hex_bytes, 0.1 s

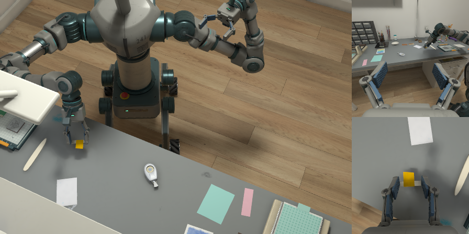R -341 1292 753, 3 87 -50, -100 1 -3, 49. L 134 1106 1092, -60 7 -80, -79 5 60, 96. Base. Camera 1361, 0 84 55, 100 0 0

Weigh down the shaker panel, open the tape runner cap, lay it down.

90284E88E7E681D82595F800800800800800800000800800800
